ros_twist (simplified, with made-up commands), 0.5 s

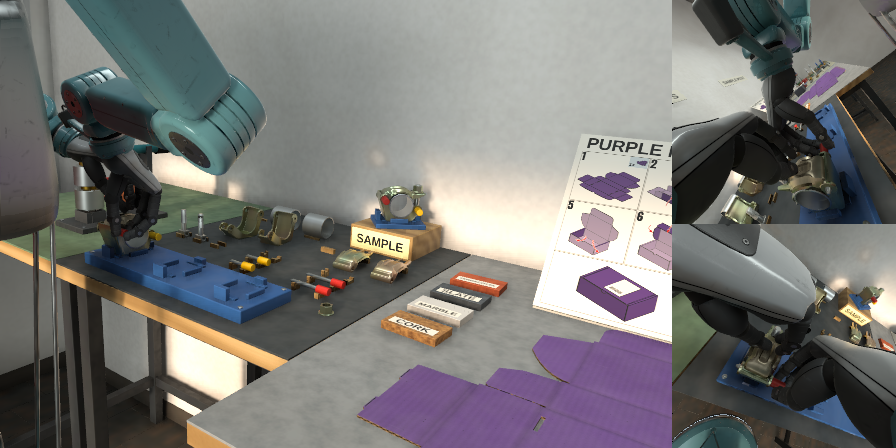R 329 41 74, -26 16 -95, 93 -22 -29, 4, tips 13 39 124, 21 61 126, 3 54 125. L 368 81 106, 16 -41 -90, -31 84 -44, 3, tips 15 -38 125, 24 -56 126, 6 -56 126. Base. Camera -204 -741 335, 80 54 -25, 57 -82 6

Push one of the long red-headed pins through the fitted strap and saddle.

right_twist: {linear: {x: 0.003, y: -0.013, z: -0.003}, angular: {x: 0.00, y: 0.00, z: 0.00}}
right_gripper: {position: 0.000}
right_thumb: {thumb_x: -0.001, thumb_y: -0.004, thumb_z: 0.002}
right_index: {index_x: 0.001, index_y: 0.006, index_z: 0.003}
right_middle: {middle_x: 0.000, middle_y: 0.000, middle_z: 0.000}
left_twist: {linear: {x: 0.000, y: 0.002, z: 0.000}, angular: {x: 0.00, y: 0.00, z: 0.00}}
left_gripper: {position: 0.018}
left_thumb: {thumb_x: 0.001, thumb_y: 0.001, thumb_z: 0.000}
left_index: {index_x: 0.000, index_y: 0.000, index_z: 0.000}
left_middle: {middle_x: 0.000, middle_y: 0.000, middle_z: 0.000}
cmd_vel: {linear: {x: 0.000, y: 0.001}, angular: {z: 0.001}}
